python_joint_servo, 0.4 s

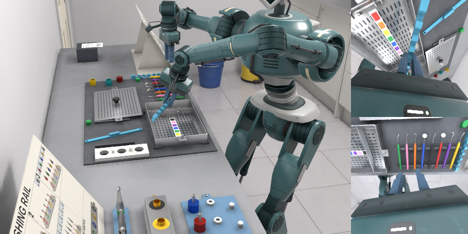R joints 119 101 -94 137 -75 110 -123, 246 -375 187, 1 1 -100, -31 -95 -2, 33. L joints 112 0 -114 84 -59 48 -83, 443 -141 128, 5 -38 -92, 41 -83 37, 11. Torso joints 390. Base. Camera 1314 945 785, -57 -68 -46, -77 64 -1
right.servo_j([2.079, 1.766, -1.638, 2.393, -1.307, 1.916, -2.151])
right.gripper.move(0.033)
left.servo_j([1.958, -0.008, -1.998, 1.461, -1.034, 0.831, -1.445])
left.gripper.move(0.011)
torso.move(0.390)
base.move(0.000, 0.000, 0.000)

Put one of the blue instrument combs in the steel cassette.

right.servo_j([2.073, 1.765, -1.636, 2.394, -1.309, 1.927, -2.149])
left.servo_j([2.002, -0.136, -2.065, 1.360, -0.976, 0.949, -1.177])
left.gripper.move(0.006)
